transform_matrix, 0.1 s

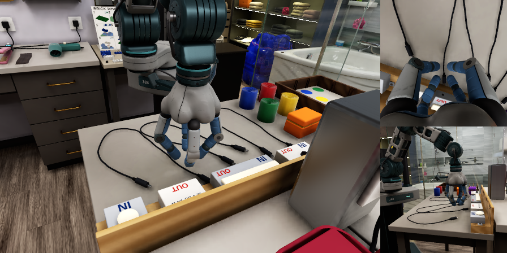R 529 242 55, 0 0 -100, -38 93 0, 30, tips 0 -25 157, 24 0 157, 0 24 157, -24 0 157. Base. Camera 908 334 360, -83 -20 -53, -26 96 5
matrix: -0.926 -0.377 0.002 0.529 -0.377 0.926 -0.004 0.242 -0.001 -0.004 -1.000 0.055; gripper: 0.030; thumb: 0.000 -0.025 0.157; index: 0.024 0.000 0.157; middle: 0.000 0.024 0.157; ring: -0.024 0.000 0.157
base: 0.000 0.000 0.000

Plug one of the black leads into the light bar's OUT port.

matrix: -0.933 -0.360 0.002 0.530 -0.360 0.933 -0.004 0.243 -0.001 -0.005 -1.000 0.036; gripper: 0.020; thumb: 0.000 -0.020 0.155; index: 0.016 0.000 0.153; middle: 0.000 0.015 0.153; ring: -0.015 0.000 0.153
